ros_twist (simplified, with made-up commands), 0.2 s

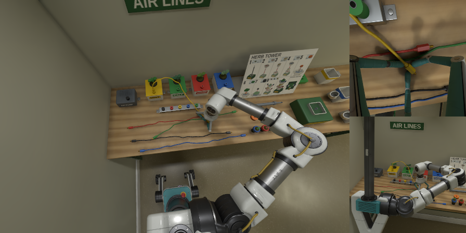R 571 -269 -18, 0 -9 -100, -60 -80 7, 22, tips 0 -17 168, 15 9 167, -15 9 167. Base. Camera 315 -14 848, 36 -4 -93, -12 -99 0

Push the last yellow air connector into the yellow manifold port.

twist: {linear: {x: 0.000, y: 0.000, z: 0.000}, angular: {x: 0.00, y: 0.00, z: 0.00}}
gripper: {position: 0.014}
thumb: {thumb_x: 0.000, thumb_y: 0.016, thumb_z: 0.000}
index: {index_x: -0.008, index_y: -0.004, index_z: 0.000}
middle: {middle_x: 0.012, middle_y: -0.006, middle_z: 0.000}
cmd_vel: {linear: {x: 0.000, y: 0.000}, angular: {z: 0.00}}
